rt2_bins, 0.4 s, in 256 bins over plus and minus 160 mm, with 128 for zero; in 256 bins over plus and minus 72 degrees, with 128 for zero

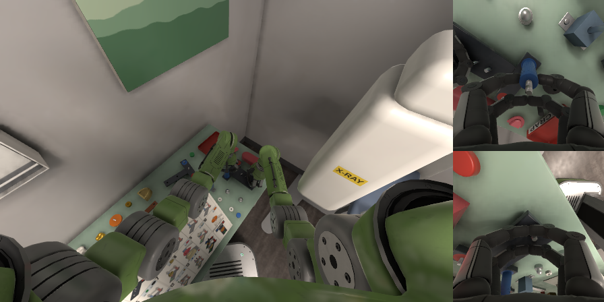R 464 -195 817, -7 22 -97, -100 -6 6, 0, tips 18 -4 127, 18 6 128, -18 6 129, -18 -5 130. L 536 -64 866, 0 0 -100, 17 99 0, 19, tips 18 18 130, 18 -18 130, -18 -7 125, -18 6 125. Base. Head -7 56. Camera 102 -9 1683, 56 -7 -83, -12 -99 0

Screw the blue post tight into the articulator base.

0 128 128 128 128 128 128 255 128 128 128 128 128 128 128 128 128 128 128 128 121 119 128 128 127 41 247 128 128 128 128 127 129 128 127 129 128 129 129 128 128 128 128 128
